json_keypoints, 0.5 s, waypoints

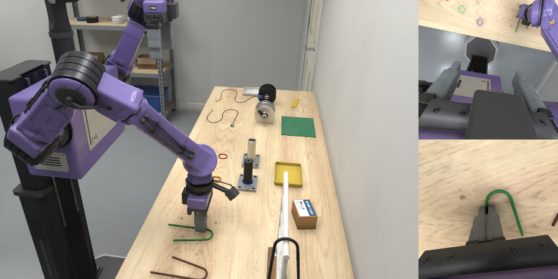R 482 -202 12, 0 0 -100, -1 -100 0, 4. L 355 -46 449, 0 0 -100, 0 -100 0, 94. Camera 642 -932 670, -16 87 -47, 98 18 -1
{"right": {"points": [481.9, -201.9, 132.1, 482.3, -190.0, 12.1, 482.0, -214.3, 12.1]}, "left": {"points": [355.0, -45.5, 568.8, 355.1, -102.6, 448.9, 355.0, 11.4, 448.7]}}

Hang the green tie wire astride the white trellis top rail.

{"right": {"points": [480.2, -205.5, 149.8, 484.7, -195.9, 29.8, 484.4, -215.9, 29.9]}, "left": {"points": [355.6, -45.6, 568.7, 355.7, -102.7, 448.8, 355.6, 11.3, 448.7]}}
